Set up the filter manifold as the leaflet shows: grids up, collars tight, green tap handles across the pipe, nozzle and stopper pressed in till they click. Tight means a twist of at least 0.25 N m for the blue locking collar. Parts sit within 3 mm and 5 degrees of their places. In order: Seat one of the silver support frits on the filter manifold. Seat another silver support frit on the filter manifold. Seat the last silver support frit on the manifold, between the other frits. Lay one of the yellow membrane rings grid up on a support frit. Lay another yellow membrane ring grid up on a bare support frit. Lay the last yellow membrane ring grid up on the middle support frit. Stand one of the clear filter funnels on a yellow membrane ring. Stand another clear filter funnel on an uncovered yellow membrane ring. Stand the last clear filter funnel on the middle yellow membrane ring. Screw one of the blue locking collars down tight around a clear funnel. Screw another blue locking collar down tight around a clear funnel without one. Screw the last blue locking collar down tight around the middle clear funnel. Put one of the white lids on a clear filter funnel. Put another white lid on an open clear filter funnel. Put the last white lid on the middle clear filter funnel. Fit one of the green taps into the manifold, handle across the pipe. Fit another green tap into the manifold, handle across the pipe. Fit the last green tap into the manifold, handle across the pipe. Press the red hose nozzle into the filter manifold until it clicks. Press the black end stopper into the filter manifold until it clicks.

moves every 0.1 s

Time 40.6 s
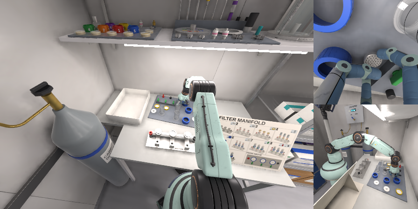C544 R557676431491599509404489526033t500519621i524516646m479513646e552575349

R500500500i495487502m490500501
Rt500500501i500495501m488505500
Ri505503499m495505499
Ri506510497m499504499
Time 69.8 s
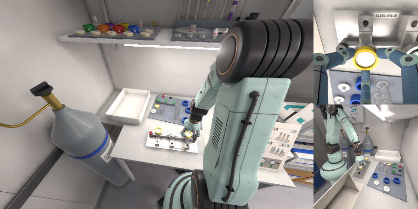C544 R553656340500600500420500560043t500470646i525515646m474515646e544518299

Rt500495500i504502500m496503500
Rt500496500
Ri504502500
Rt500499500m498501500
R500498500t500499501m498501501
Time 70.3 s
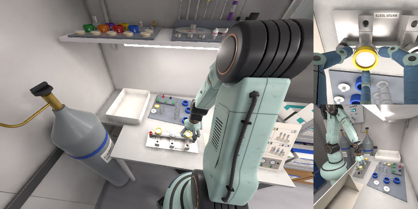C544 R553656340500600500420500560052t500466646i530518646m471517646e544518299

R499490502
R496482507500501500500t500499501i501500501
R489477519500504500500t500499500
R481478532500508500500
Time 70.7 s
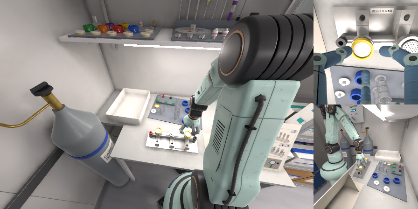C544 R550649344500600500422500563056t500464647i531518647m469518647e543516295

R474487543500512501500
R469496552500514501500
R468501554500516501500
R468502554500517501500
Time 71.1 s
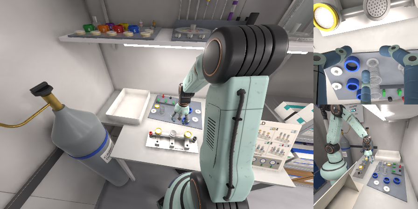C544 R538646365500600500437500577056t500464647i531518647m469518647e539521305

R468502554500518501500
R469502553501519500500
R469503553501519500500
R468503554501519501500
